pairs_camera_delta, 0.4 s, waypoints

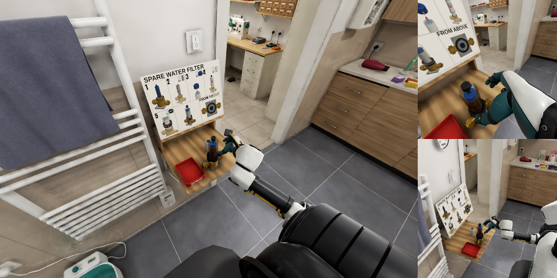R 60 40 745, -60 28 75, 50 -60 63, 76, tips 15 1 124, 24 93 126, 6 92 125, -10 40 66, -22 39 59. Base. Head -35 43. Camera 684, 1 -72 -69

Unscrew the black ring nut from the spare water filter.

position x=-27 y=+13 z=+30 rotation rx=+0.5 ry=+16.7 rz=+17.2 thumb thumb_x=+0 thumb_y=+0 thumb_z=+0 index index_x=+0 index_y=+0 index_z=+0 middle middle_x=+0 middle_y=+0 middle_z=+0 ring ring_x=+0 ring_y=+0 ring_z=+0 little little_x=+0 little_y=+0 little_z=+0 | base forward=+0 left=+0 turn_left=+0.0
